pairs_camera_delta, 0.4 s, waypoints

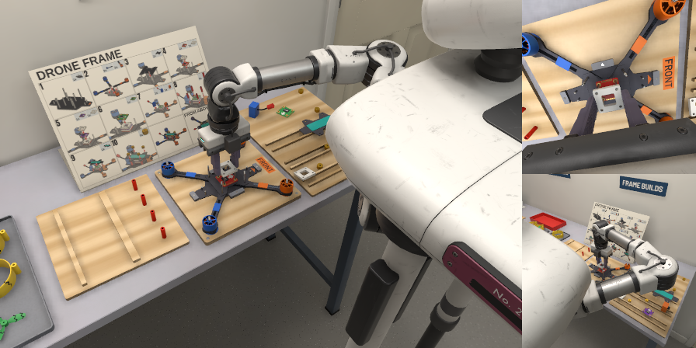R -84 -20 1060, -2 72 70, 82 -38 42, 40. Base. Camera 800, 2 -71 -70

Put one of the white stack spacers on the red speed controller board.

position x=+0 y=+7 z=+6 rotation rx=+0.4 ry=-0.4 rz=+0.4 grip=-8
